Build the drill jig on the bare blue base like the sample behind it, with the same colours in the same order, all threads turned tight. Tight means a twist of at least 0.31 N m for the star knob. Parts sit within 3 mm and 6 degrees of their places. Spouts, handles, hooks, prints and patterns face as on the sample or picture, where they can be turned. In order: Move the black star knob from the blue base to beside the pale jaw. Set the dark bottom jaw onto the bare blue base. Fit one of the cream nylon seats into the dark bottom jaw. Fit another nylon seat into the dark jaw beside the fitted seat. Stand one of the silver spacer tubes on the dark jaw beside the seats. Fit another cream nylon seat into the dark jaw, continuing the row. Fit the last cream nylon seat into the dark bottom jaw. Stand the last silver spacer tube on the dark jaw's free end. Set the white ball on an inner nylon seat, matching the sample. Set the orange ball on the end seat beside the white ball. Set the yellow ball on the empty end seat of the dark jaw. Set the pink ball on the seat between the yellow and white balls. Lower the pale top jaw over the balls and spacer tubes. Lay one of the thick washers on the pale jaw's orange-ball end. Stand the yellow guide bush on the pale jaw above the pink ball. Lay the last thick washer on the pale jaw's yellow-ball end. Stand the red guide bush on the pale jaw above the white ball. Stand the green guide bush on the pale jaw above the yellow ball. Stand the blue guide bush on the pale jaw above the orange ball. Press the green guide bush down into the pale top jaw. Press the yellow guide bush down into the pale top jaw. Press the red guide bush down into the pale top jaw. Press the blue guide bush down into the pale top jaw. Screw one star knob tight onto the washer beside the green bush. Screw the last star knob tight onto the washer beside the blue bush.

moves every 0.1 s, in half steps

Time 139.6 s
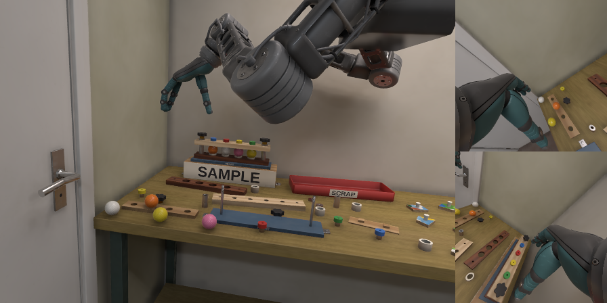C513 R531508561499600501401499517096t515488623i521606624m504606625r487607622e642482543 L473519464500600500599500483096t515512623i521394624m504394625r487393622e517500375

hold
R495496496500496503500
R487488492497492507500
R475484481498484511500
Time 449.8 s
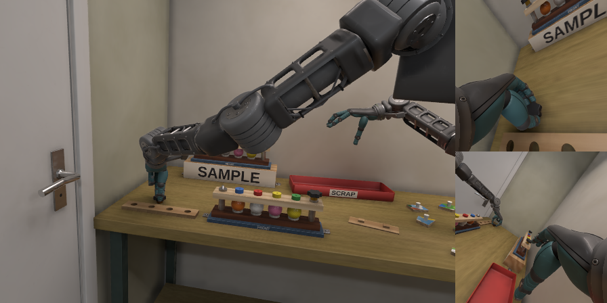C513 R612541544451587506414450511096t515488623i521606624m504606625r487607622e691540465 L449594492500600500523500403030t515476624i524431625m506432625r490458557e513520407

Lr500499499
hold
hold
L502480499500496500500
L504454499500492500500
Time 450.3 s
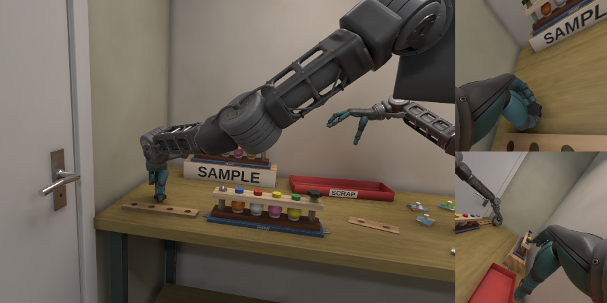C513 R612541544451587506414450511096t515488623i521606624m504606625r487607622e691540465 L449591493500600500525500403030t515476624i524431625m506432625r490457556e513520407

L509422496500484500500
L519406492500478500500
L539402482502474499500
L558408474502472499500
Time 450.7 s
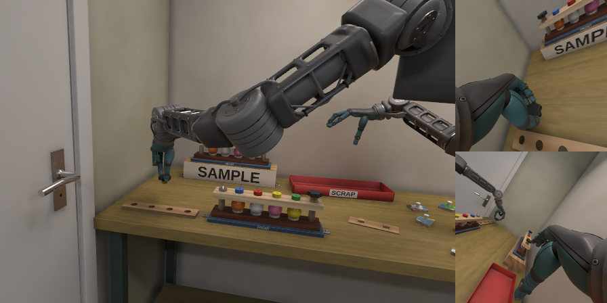C513 R611541544451587506414450511096t515488623i521606624m504606625r487607622e691540465 L453576491500600500537500407030t515476624i524431625m506432625r490457556e511519394

L577422467502472499500
L591436463502472499500e512488416
L600454458500472497500
L604468456500472497500
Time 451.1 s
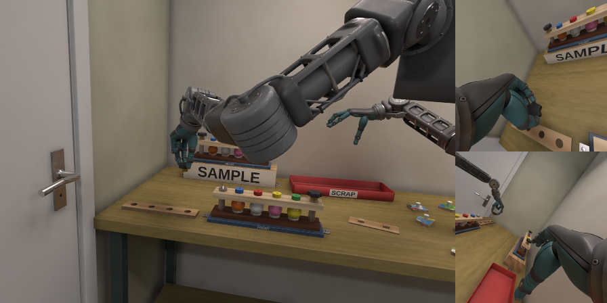C513 R612541544451587506414450511096t515488623i521606624m504606625r487607622e691540465 L472562482500600500556500417030t515476624i524431625m506432625r490457556e514517377

L607480454502472499500
L607488454502472499500
L599496457500474497500
L588502462500476497500
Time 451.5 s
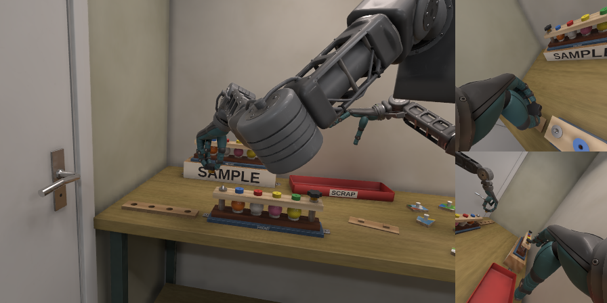C513 R612541544451587506414450511096t515488623i521606624m504606625r487607622e691540465 L492560473500600501571501429030t515476624i524431625m506432625r490457556e520517365

L571514469500480500500
L553522477500484500500
L529526489
L510524497499496498500
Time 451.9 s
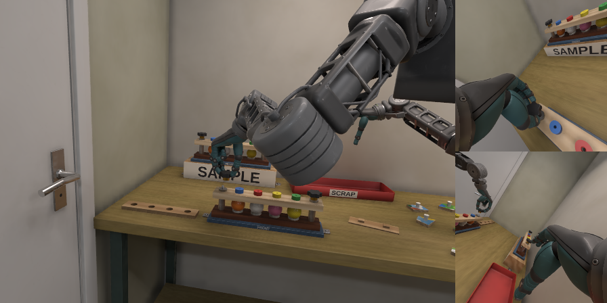C513 R612541544451587506414450511096t515488623i521606624m504606625r487607622e691540465 L501564469500600501577501436030t515476624i524431625m506432625r490457556e526520361

L501518502
L500510500
L500504500
hold
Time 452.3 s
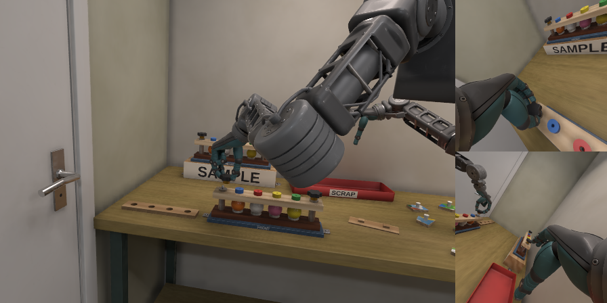C513 R612541544451587506414450511096t515488623i521606624m504606625r487607622e691540465 L502566469500600501577500437030t515476624i524431625m506432625r490457556e527521361

hold
hold
L497502500
L494504499
L494506499
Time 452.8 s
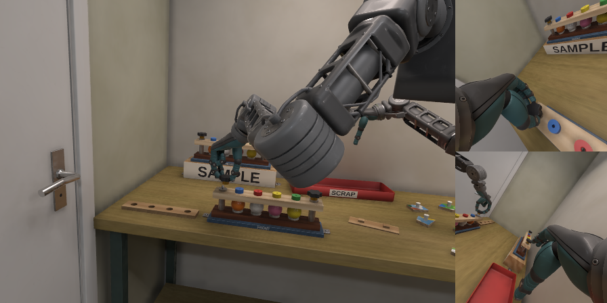C513 R612541544451587506414450511096t515488623i521606624m504606625r487607622e691540465 L501567469500600501577500437030t515476624i524431625m506432625r490457556e527521361

L497508500
L500510500
L500512500
L500512500
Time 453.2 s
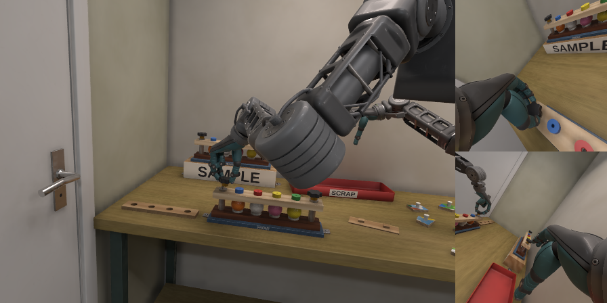C513 R612541544451587506414450511096t515488623i521606624m504606625r487607622e691540465 L501568469500600501577500437030t515476624i524431625m506432625r490457556e527521361

L500512500
L502500499
hold
hold
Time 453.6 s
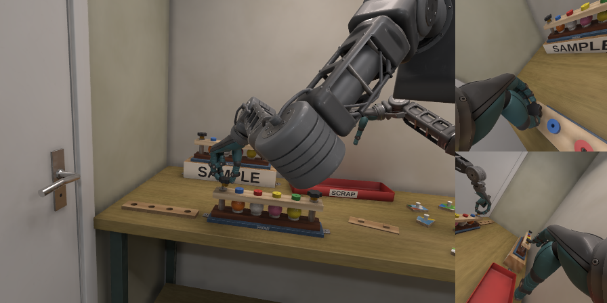C513 R612541544451587506414450511096t515488623i521606624m504606625r487607622e691540465 L501568469500600501577500437030t515476624i524432625m506432625r490457556e527521361

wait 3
L500496500
L502492499t502474492i498514496m500512497
L500488500
L500490500
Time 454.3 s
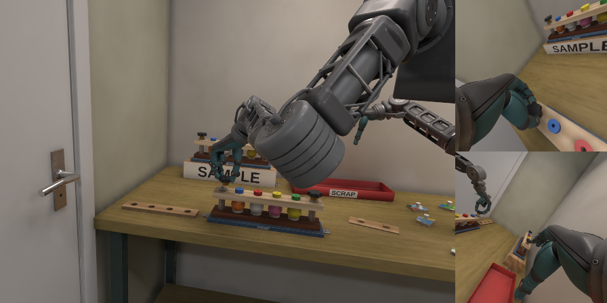C513 R612541544451587506414450511096t515488623i521606624m504606625r487607622e691540465 L501567469501600501577500437030t515476624i523432625m506432625r490457556e527521361

hold
hold
hold
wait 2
L499502498500500497500
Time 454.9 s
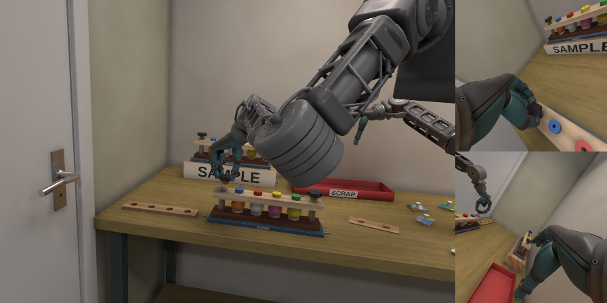C513 R612541544451587506414450511096t515488623i521606624m504606625r487607622e691540465 L501566469501600501577500437030t515476624i523432625m507432626r490457556e527521361

L499504498501500492500
L497506500500500490500
L498508501
L500510500
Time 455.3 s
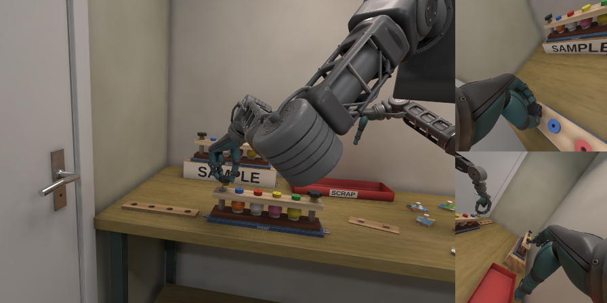C513 R612541544451587506414450511096t515488623i521606624m504606625r487607622e691540465 L501568469505600501577497437030t515476624i523432625m507432626r490457556e526521361

L502512499
L500510500
L500500500
hold
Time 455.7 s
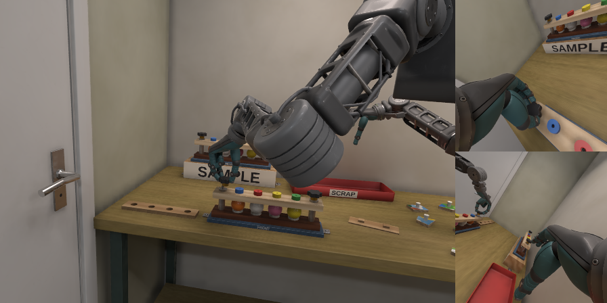C513 R612541544451587506414450511096t515488623i521606624m504606625r487607622e691540465 L501568469505600501577497437030t515477624i523432625m507432626r490457556e526521361

hold
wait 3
L502496499
L502492499
L500490500
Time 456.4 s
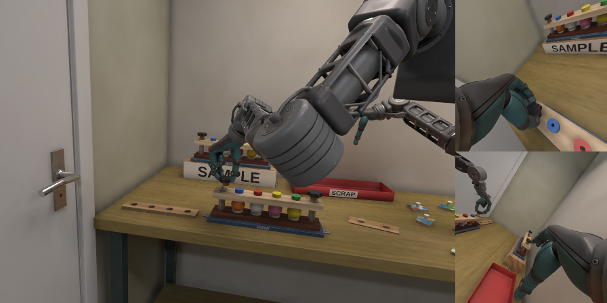C513 R612541544451587506414450511096t515488623i521606624m504606625r487607622e691540465 L501567469505600501577497437030t515476624i523432625m507432626r490457556e526521361

L498490501
hold
L500498500
hold
hold
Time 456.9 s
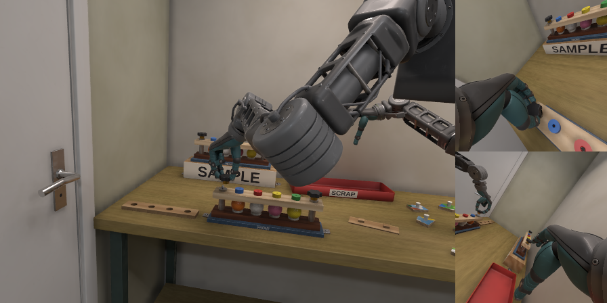C513 R612541544451587506414450511096t515488623i521606624m504606625r487607622e691540465 L501566469505600501577497437030t515476624i523432625m507432626r490457556e526520361

hold
L500502500
L500506500i499513496m499513495
L500508500
L501510502
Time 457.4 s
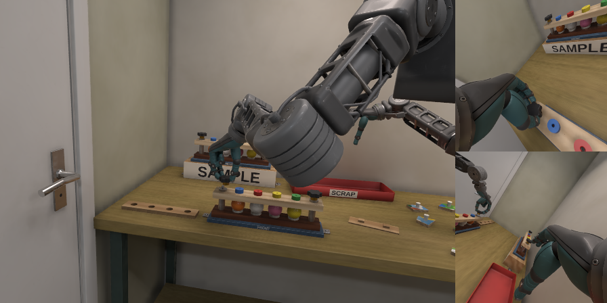C513 R612541544451587506414450511096t515488623i521606624m504606625r487607622e691540465 L501567469505600501577497437030t515477624i524432625m506432626r490457556e526521361

L501510502
L500510500
L499512498
L500500500
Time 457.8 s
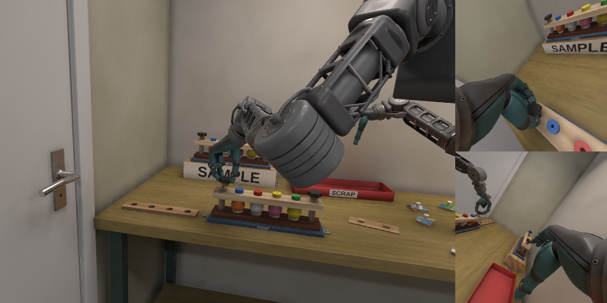C513 R612541544451587506414450511096t515488623i521606624m504606625r487607622e691540465 L501568470505600502577497437029t515477624i524432625m506433625r490457556e527521361

hold
hold
hold
L500500497
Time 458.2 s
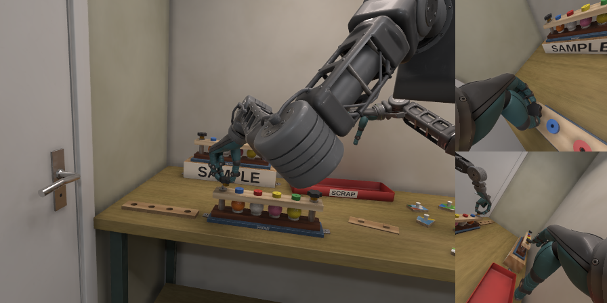C513 R612541544451587506414450511096t515488623i521606624m504606625r487607622e691540465 L501568470505600501577497437030t515477624i524432625m506433625r490457556e527521362

hold
hold
L500498500
L500494500
L500490500
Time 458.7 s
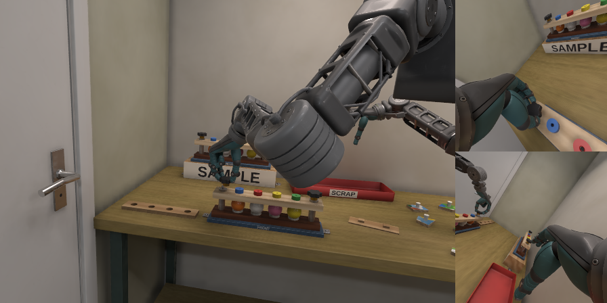C513 R612541544451587506414450511096t515488623i521606624m504606625r487607622e691540465 L501568469505600501577497437030t515477624i524432625m506433625r490457556e527521361

L498490501
L500494503
hold
hold
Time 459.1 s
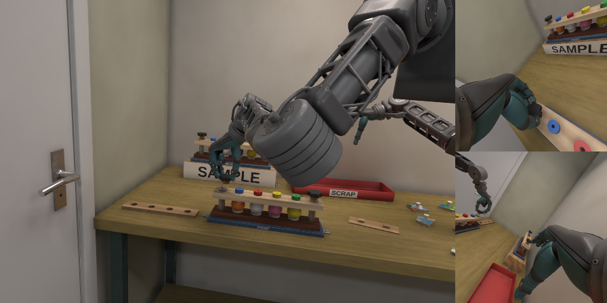C513 R612541544451587506414450511096t515488623i521606624m504606625r487607622e691540465 L501566469505600501577497437030t515477624i524432625m506433625r490457556e526521362

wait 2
L500500500499500498500
L497502500499500496500
L496506501500500493500
L497508500
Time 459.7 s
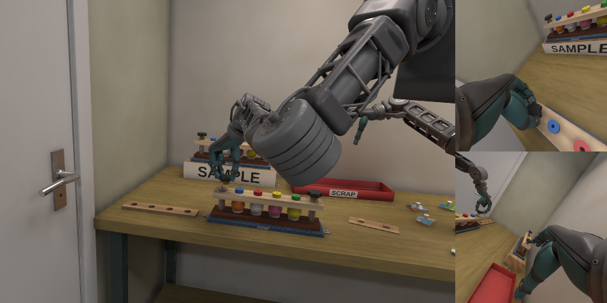C513 R612541544451587506414450511096t515488623i521606624m504606625r487607622e691540465 L501567469508600501577494437030t515477624i524432625m506433625r490457556e526521362

L500510500
L500510500
L500510500
L500500500
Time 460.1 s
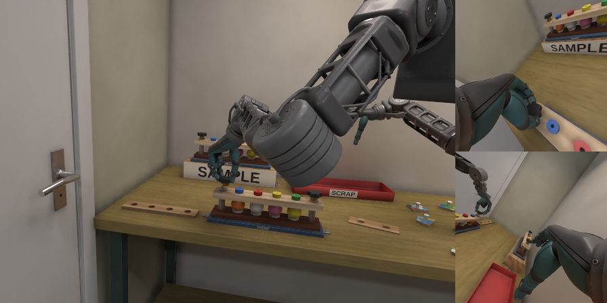C513 R612541544451587506414450511096t515488623i521606624m504606625r487607622e691540465 L501568470509600501577494437030t515477624i524432625m506433625r490457556e526521362

hold
hold
hold
hold
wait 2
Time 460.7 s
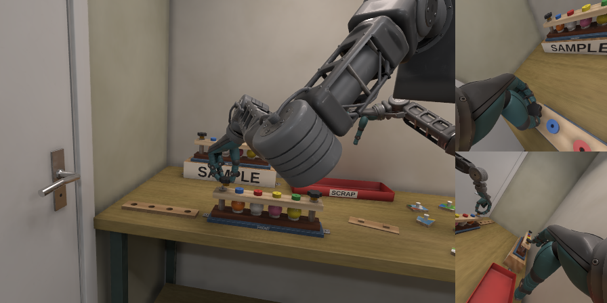C513 R612541544451587506414450511096t515488623i521606624m504606625r487607622e691540465 L501568470509600501577494437030t515477624i524432625m506433625r490457556e526521362

L500496500
L500492500
L500488500
L500490500
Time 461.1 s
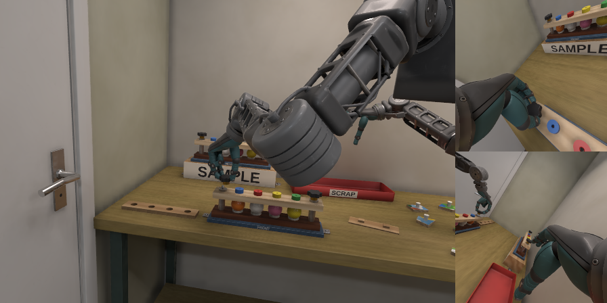C513 R612541544451587506414450511096t515488623i521606624m504606625r487607622e691540465 L501566470509600501577494437030t515477624i524432625m506433625r490457556e526521362

hold
L500498500499500498500
L500500500
hold
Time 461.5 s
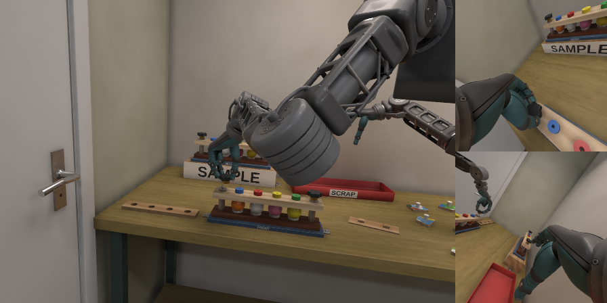C513 R612541544451587506414450511096t515488623i521606624m504606625r487607622e691540465 L501566470510600501577493437030t515477624i524432625m506433625r490457556e525521362

hold
hold
L500502500
L500504500
L500508500
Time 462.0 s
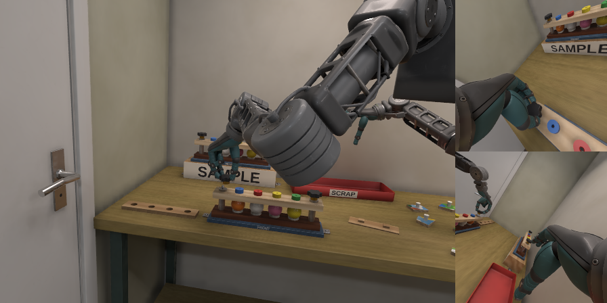C513 R612541544451587506414450511096t515488623i521606624m504606625r487607622e691540465 L501567470510600501577493437030t515477624i524432625m506433625r490457556e526521362

L500510500
L500510500
L500510500
L500510500
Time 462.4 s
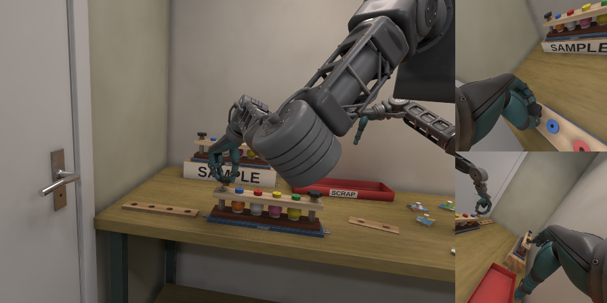C513 R612541544451587506414450511096t515488623i521606624m504606625r487607622e691540465 L501568470509600501577493437030t515477624i524432625m506433625r490457556e526521362

L500500500
hold
hold
hold
hold
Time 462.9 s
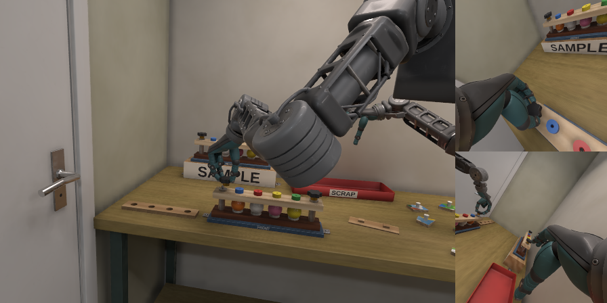C513 R612541544451587506414450511096t515488623i521606624m504606625r487607622e691540465 L501568470510600501577493437030t515477624i524432625m506433625r490457556e526521362

hold
L499500498
L499496498
L500492500
L500488500
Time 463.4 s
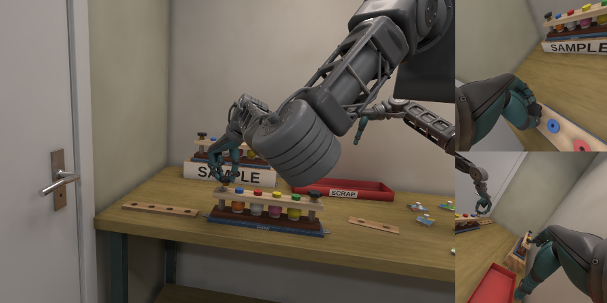C513 R612541544451587506414450511096t515488623i521606624m504606625r487607622e691540465 L501568469510600501577493437030t515477624i524432625m506433625r490457556e526521362

L500490500
L500494500
hold
L501500502
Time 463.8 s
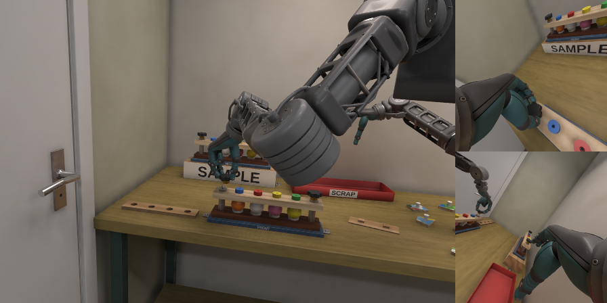C513 R612541544451587506414450511096t515488623i521606624m504606625r487607622e691540465 L501566470510600501577493437030t515477624i524432625m506433625r490457556e526521362

hold
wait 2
L500502500
L500504500
L500508500
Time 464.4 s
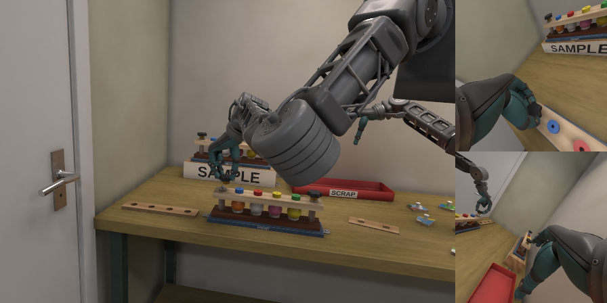C513 R612541544451587506414450511096t515488623i521606624m504606625r487607622e691540465 L501567470510600501577493437030t515477624i524432625m506433625r490457556e526521362

L500510500
L500512500
L500510500
L500510500
